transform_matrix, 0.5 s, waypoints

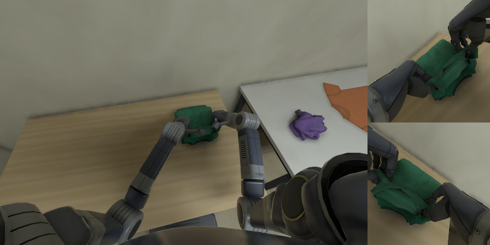R 491 -210 901, 2 16 -99, 98 18 5, 5, tips 16 32 125, 22 50 126, 9 52 126, -12 48 122, -27 86 110. L 475 -68 900, 3 -16 -99, -98 19 -7, 3, tips 16 -34 125, 22 -52 126, 1 -51 127, -13 -48 122, -28 -49 109. Base. Camera 103 -9 1547, 55 -6 -83, -11 -99 0
right matrix: -0.182 0.983 0.021 0.491 0.972 0.176 0.155 -0.210 0.149 0.049 -0.988 0.901; gripper: 0.005; thumb: 0.016 0.032 0.125; index: 0.022 0.050 0.126; middle: 0.009 0.052 0.126; ring: -0.012 0.048 0.122; little: -0.027 0.086 0.110
left matrix: -0.198 -0.980 0.034 0.475 -0.968 0.190 -0.163 -0.068 0.153 -0.065 -0.986 0.900; gripper: 0.003; thumb: 0.016 -0.034 0.125; index: 0.022 -0.052 0.126; middle: 0.001 -0.051 0.127; ring: -0.013 -0.048 0.122; little: -0.028 -0.049 0.109
base: 0.000 0.000 0.000

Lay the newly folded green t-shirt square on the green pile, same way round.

right matrix: -0.183 0.983 0.019 0.474 0.972 0.178 0.156 -0.212 0.150 0.047 -0.988 0.888; gripper: 0.000; thumb: 0.020 0.074 0.103; index: 0.019 0.027 0.114; middle: 0.005 0.038 0.119; ring: -0.012 0.047 0.121; little: -0.027 0.085 0.110
left matrix: -0.198 -0.980 0.032 0.458 -0.968 0.190 -0.163 -0.070 0.153 -0.064 -0.986 0.888; gripper: 0.000; thumb: 0.021 -0.078 0.101; index: 0.018 -0.025 0.112; middle: 0.005 -0.037 0.119; ring: -0.012 -0.047 0.122; little: -0.028 -0.050 0.109
